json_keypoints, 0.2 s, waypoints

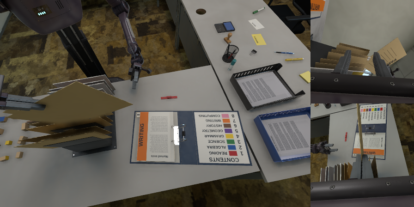R 666 -121 1286, 17 66 -73, 92 -38 -13, 1. L 490 184 926, 85 -50 18, 2 37 93, 46. Base. Camera 982 62 1616, -41 20 -89, 52 85 -5
{"right": {"points": [645.1, -200.7, 1373.2, 656.4, -117.2, 1287.1, 675.4, -125.1, 1284.5]}, "left": {"points": [388.6, 243.9, 903.9, 491.0, 196.4, 956.3, 489.6, 171.8, 895.0]}, "base": [0.0, 0.0, 0.000]}

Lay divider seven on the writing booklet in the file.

{"right": {"points": [648.5, -162.0, 1385.5, 672.5, -70.5, 1311.0, 690.5, -79.1, 1308.9]}, "left": {"points": [360.8, 250.1, 936.1, 466.4, 215.5, 987.1, 469.1, 194.2, 945.8]}, "base": [0.1, 0.1, 0.000]}
